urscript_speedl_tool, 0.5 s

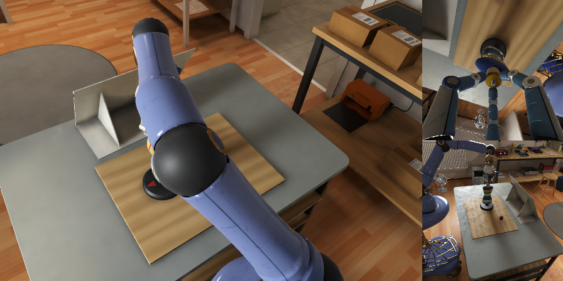R -101 593 574, -1 100 0, 52 0 -85, 29, tips 0 -21 145, 21 11 146, -19 12 146. Base. Camera 861, 5 74 67, 100 -6 0

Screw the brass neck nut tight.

speedl(in_tool([0.001, 0.001, 0.000, 0.00, 0.02, -0.06]), a=5)
rq_move(191)
set_thumb([0.000, -0.004, 0.000])
set_index([0.004, 0.003, 0.000])
set_middle([-0.006, 0.004, 0.000])
set_base([0.000, 0.000, 0.000])
